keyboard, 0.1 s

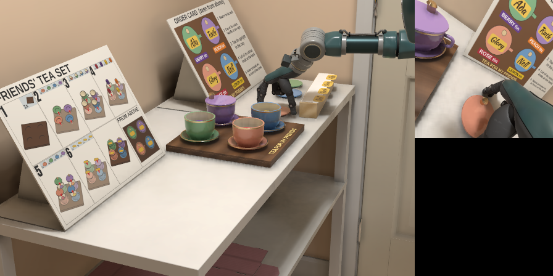R 187 633 1856, 1 100 1, -77 0 64, 96, tips 15 -10 123, 24 102 126, 7 103 125, -10 40 66, -21 39 60. Base. Camera 1433, -1 36 93, 100 2 0

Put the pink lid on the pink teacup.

> f1
